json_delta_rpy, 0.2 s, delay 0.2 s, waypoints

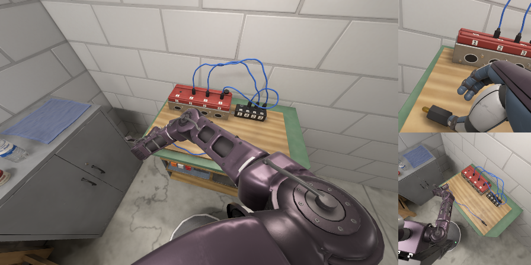R 615 2 70, 57 9 -82, 51 -82 26, 31, tips 13 18 104, 20 61 105, 5 61 105, -8 34 55, -18 32 50. Base. Head -25 52. Camera 121 -33 644, 55 -26 -79, -43 -90 0

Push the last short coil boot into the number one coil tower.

{"arm": {"position": {"x": 11.0, "y": 6.0, "z": -10.4}, "rotation": {"roll": -0.4, "pitch": 0.3, "yaw": 0.2}, "grip": 0.39, "thumb": {"thumb_x": 0.2, "thumb_y": 0.1, "thumb_z": 0.0}, "index": {"index_x": -0.3, "index_y": 0.8, "index_z": 0.1}, "middle": {"middle_x": 0.0, "middle_y": 0.1, "middle_z": 0.0}, "ring": {"ring_x": 0.0, "ring_y": 0.0, "ring_z": 0.1}, "little": {"little_x": 0.4, "little_y": 0.2, "little_z": -0.4}}, "base": {"forward": -0.9, "left": 0.0, "turn_left": 0.0}}
